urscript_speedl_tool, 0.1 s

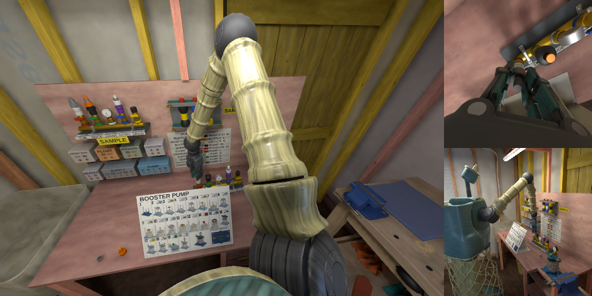R -150 648 634, 1 100 0, 81 -1 -59, 26. Base. Head -49 35. Camera 821, 0 58 81, 100 0 0

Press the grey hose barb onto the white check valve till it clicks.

speedl(in_tool([0.006, 0.002, -0.031, 0.00, 0.00, 0.00]), a=5)
rq_move(218)
set_base([0.000, 0.000, 0.00])
set_head([0.00, 0.00])
